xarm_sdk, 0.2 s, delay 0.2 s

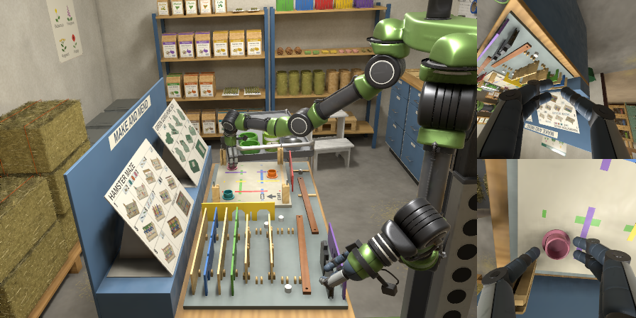R 648 -593 925, -2 7 -100, -22 97 7, 51, tips 0 -34 145, 12 33 147, -12 33 147. L 405 466 1119, 46 -50 -73, 67 74 -8, 13, tips 0 15 146, 12 -14 146, -12 -15 147. Base. Camera 580 1151 1710, 2 -91 -40, -100 0 -4
right.set_servo_cartesian([648.0, -593.5, 925.3, 176.1, -0.2, -167.0])
right.set_gripper_position(340)
right.move_thumb(0.0, -34.2, 145.1)
right.move_index(11.5, 33.3, 146.6)
right.move_middle(-11.5, 33.5, 146.8)
left.set_servo_cartesian([405.4, 466.5, 1118.9, -174.1, 42.6, 141.6])
left.set_gripper_position(84)
left.move_thumb(0.0, 15.2, 145.5)
left.move_index(11.5, -14.3, 146.4)
left.move_middle(-11.5, -14.5, 146.7)
base.move(0.0, 0.0, 0.0)

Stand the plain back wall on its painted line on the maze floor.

right.set_servo_cartesian([648.3, -593.7, 952.4, 176.1, -0.1, -167.0])
right.set_gripper_position(348)
right.move_thumb(0.0, -34.8, 145.1)
right.move_index(11.5, 33.7, 146.6)
right.move_middle(-11.5, 34.4, 146.8)
left.set_servo_cartesian([405.3, 466.4, 1119.0, -174.0, 42.6, 141.7])
left.set_gripper_position(88)
left.move_thumb(0.0, 15.1, 145.3)
left.move_index(11.5, -15.3, 146.8)
left.move_middle(-11.5, -14.9, 146.9)
base.move(0.1, 0.0, 0.0)
